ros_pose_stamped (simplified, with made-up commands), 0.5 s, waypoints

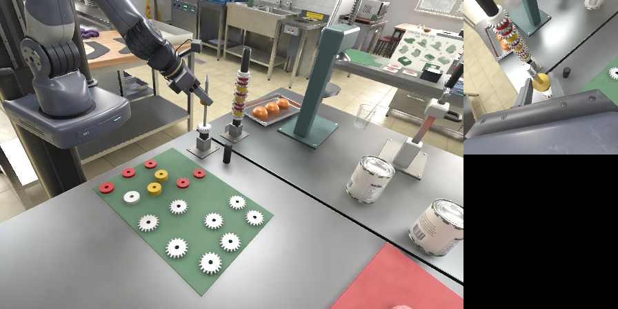R 494 161 188, 43 56 -71, 79 -61 0, 34. Base. Camera 859 -420 512, -32 73 -61, 87 48 11
pose: {position: {x: 0.4935, y: 0.1605, z: 0.1877}, orientation: {x: -0.828, y: -0.408, z: -0.345, w: 0.168}}
gripper: {position: 0.0338}
base: {forward: 0.0000, left: 0.0000, turn_left: 0.000}

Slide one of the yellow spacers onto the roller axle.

pose: {position: {x: 0.4929, y: 0.1604, z: 0.1108}, orientation: {x: -0.829, y: -0.408, z: -0.345, w: 0.168}}
gripper: {position: 0.0305}
base: {forward: -0.0001, left: 0.0000, turn_left: 0.000}
